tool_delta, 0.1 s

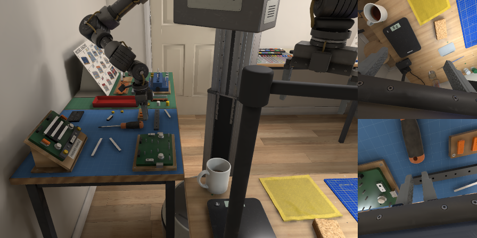R -139 522 1017, 11 99 0, -6 0 100, 18. L 298 227 525, 0 100 0, 81 0 -59, 110. Camera 590, 1 47 88, 100 -2 0

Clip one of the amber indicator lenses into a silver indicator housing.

R514557503499507500500 L500500500
